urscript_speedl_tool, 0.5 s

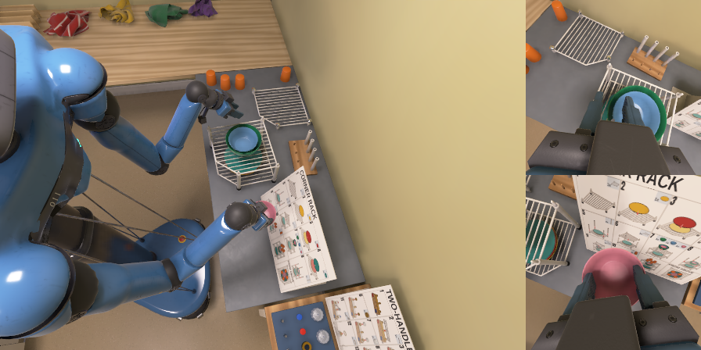R 64 927 301, 35 88 32, 67 0 -74, 63. L -41 890 717, 57 77 30, 47 0 -88, 34. Base. Camera 1997, 6 90 44, 100 -7 0

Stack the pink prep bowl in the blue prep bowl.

speedl(in_tool([0.000, 0.000, 0.000, 0.00, 0.00, 0.00]), a=5) # right
rq_move(64) # right
speedl(in_tool([0.000, 0.000, 0.000, 0.00, 0.00, 0.00]), a=5) # left
rq_move(163) # left
set_base([0.002, 0.047, -0.039])
